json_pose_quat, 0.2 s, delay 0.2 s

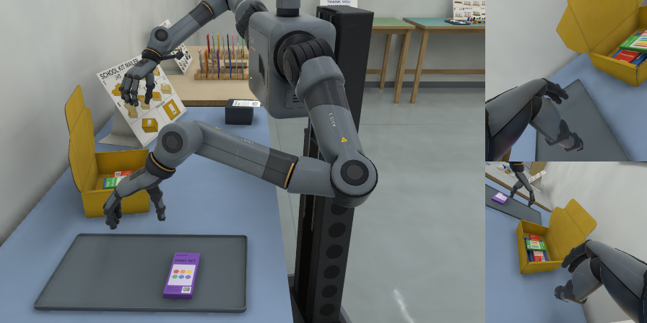R 466 -228 1055, 12 13 -98, 70 70 17, 40, tips 17 19 124, 26 75 125, 6 75 125, -15 75 121. L 475 302 953, 1 -2 -100, -99 16 -1, 82, tips 17 2 124, 28 -95 125, 6 -96 125, -17 -96 121. Base. Camera 407 1108 1470, -19 -88 -44, -98 21 0
{"right": {"position": [0.466, -0.228, 1.055], "rotation": [0.031, 0.381, 0.920, 0.082], "gripper": 0.040, "thumb": [0.017, 0.019, 0.124], "index": [0.026, 0.075, 0.125], "middle": [0.006, 0.075, 0.125], "ring": [-0.015, 0.075, 0.121]}, "left": {"position": [0.475, 0.302, 0.953], "rotation": [0.005, 0.648, -0.762, 0.011], "gripper": 0.082, "thumb": [0.017, 0.002, 0.124], "index": [0.028, -0.095, 0.125], "middle": [0.006, -0.096, 0.125], "ring": [-0.017, -0.096, 0.121]}, "base": [0.000, 0.000, 0.000]}

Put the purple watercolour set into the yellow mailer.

{"right": {"rotation": [0.031, 0.381, 0.921, 0.081], "gripper": 0.039, "index": [0.026, 0.074, 0.125]}, "left": {"position": [0.412, 0.379, 0.926], "rotation": [0.008, 0.614, -0.789, 0.016], "thumb": [0.016, 0.003, 0.124]}}
